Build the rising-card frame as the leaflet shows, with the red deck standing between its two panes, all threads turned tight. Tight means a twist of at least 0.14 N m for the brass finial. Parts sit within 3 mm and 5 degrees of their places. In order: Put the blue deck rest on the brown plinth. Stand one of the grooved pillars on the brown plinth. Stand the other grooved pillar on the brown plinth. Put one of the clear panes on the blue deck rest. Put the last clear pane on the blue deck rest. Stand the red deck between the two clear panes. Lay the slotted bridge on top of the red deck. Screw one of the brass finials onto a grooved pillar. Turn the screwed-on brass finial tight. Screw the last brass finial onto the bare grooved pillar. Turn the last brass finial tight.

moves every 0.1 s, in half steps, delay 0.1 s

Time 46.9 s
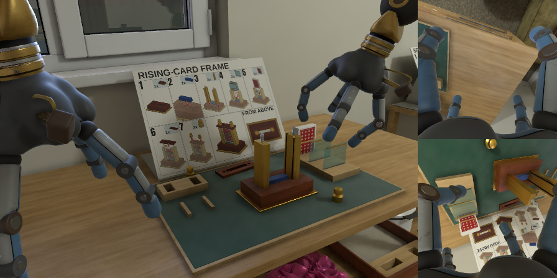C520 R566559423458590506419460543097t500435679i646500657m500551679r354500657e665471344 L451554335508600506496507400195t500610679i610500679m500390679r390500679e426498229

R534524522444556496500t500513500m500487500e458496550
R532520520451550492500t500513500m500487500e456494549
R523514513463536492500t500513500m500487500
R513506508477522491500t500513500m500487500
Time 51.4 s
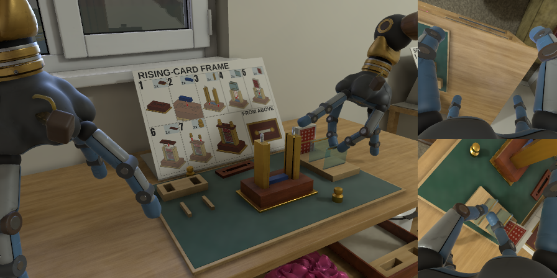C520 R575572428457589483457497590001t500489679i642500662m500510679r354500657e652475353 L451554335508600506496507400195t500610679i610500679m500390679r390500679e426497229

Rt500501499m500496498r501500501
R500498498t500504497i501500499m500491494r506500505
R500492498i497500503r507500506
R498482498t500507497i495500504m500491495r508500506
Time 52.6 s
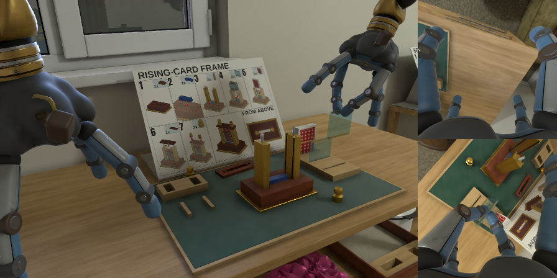C520 R575548428458589483457497590000t500490679i629500671m500509679r376500673e661465354 L451555335508600506496507400195t500610679i610500679m500390679r390500679e426498229

R487434488i495500503
R470446478498500502500i496500502
R446462464e495494511
R423476449496498504500e486504513
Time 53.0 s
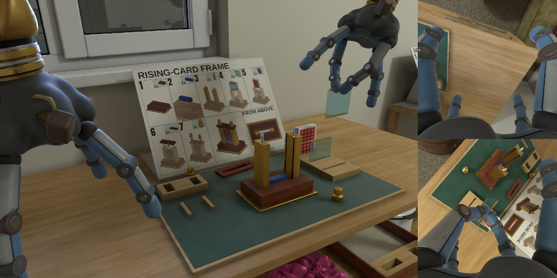C520 R571535425457589483457497590000t500490679i622500674m500509679r379500674e664461354 L452554335508600506496507400195t500610679i610500679m500390679r390500679e426497229

R412484442496498504500e477514511
R408488439496498504500e473518511
R409488437e470518513
R410488439498500504500e468520514
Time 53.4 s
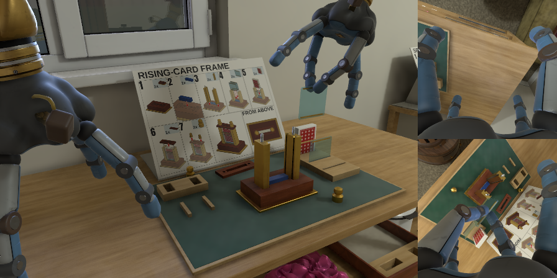C520 R552532412456587480456499590000t500490679i621500674m500509679r379500674e661463356 L451554335508600506496507400195t500610679i610500679m500390679r390500679e426497229

R424494447498500504500e468520512
R442506459498498504500e471520509
R465518474e477518503
R483528486e484516498
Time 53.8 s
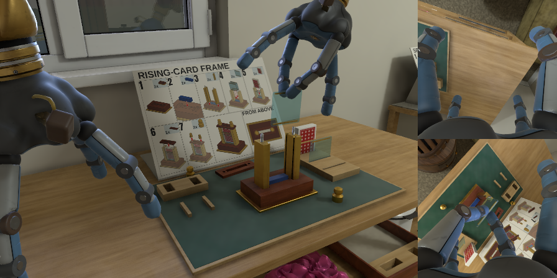C520 R537532403455586478456500590000t500490679i621500674m500509679r379500674e655467358 L451554335508600506496507400195t500610679i610500679m500390679r390500679e426498229

R496528496e490514497
R500518498
R500508498
hold
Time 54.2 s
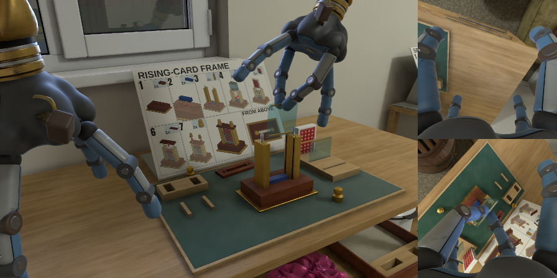C520 R535538402454586478456500590000t500490679i621500674m500509679r379500674e653469357 L451554335508600506496507400195t500610679i610500679m500390679r390500679e426498229

hold
R500498496
hold
R500500498
hold
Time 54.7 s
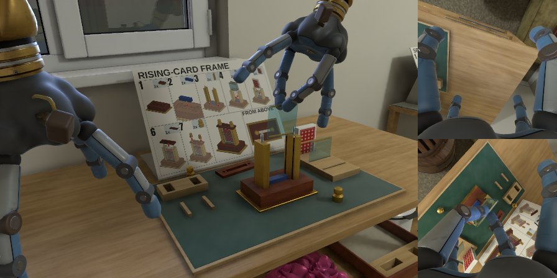C520 R536538402454586478456499590000t500490679i621500674m500509679r379500674e653470357 L451554335508600506496507400195t500610679i610500679m500390679r390500679e426498229

R500502498500502500500
R500506498
R502508498
R502506498
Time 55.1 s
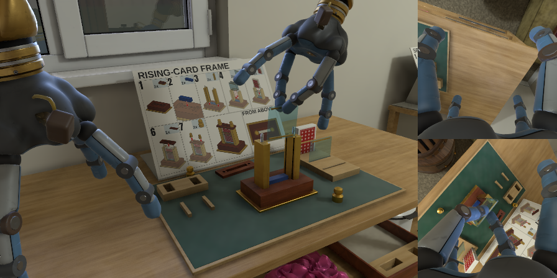C520 R536539402454586478457500590000t500490679i621500674m500509679r379500674e653470357 L451554335508600506496507400195t500610679i610500679m500390679r390500679e426498229

R502506498
R500506498500500498500
R498508498500500496500
R494510495503500494500
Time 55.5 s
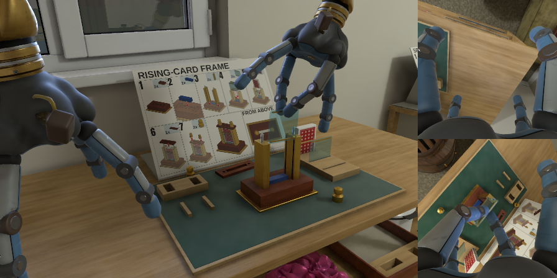C520 R536541402455586478457500590000t500490679i621500674m500509679r379500674e653471356 L451554335508600506496507400195t500610679i610500679m500390679r390500679e426498229

R494508495505500494500
R494504495
R496502496502500496500
Rm501490495
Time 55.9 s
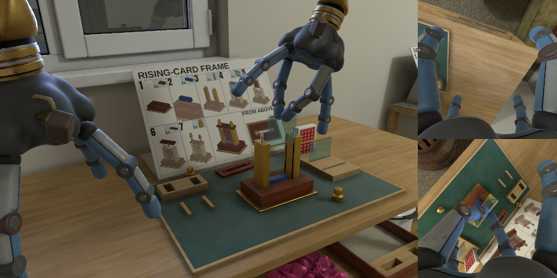C520 R535543402457588480457500590000t500490679i621500674m500509679r379500674e652471358 L451554335508600506496507400195t500610679i610500679m500390679r390500679e426498229

hold
R500498496
hold
hold
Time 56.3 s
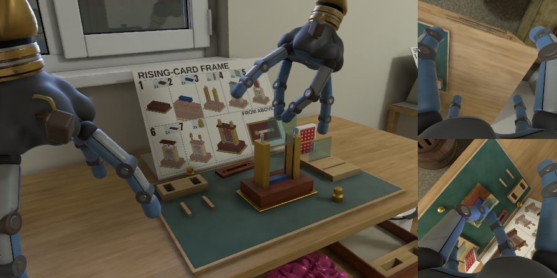C520 R535543402458589480456500590000t500490679i621500674m500508680r379500674e651471358 L451554335508600506496507400195t500610679i610500679m500390679r390500679e426498229

R500502498
R500510498
R500522498
R500532496500502500500
